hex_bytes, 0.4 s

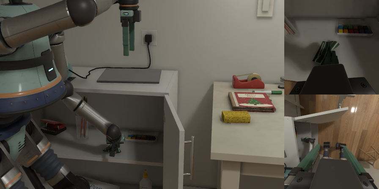R -47 258 1324, 0 100 0, -19 0 -98, 80. L -129 825 1753, 2 65 76, 100 -2 -1, 3. Camera 1305, 0 30 95, 100 1 0

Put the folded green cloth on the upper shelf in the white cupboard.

7FF8008008008008000007FF85D7FE8128007EF800
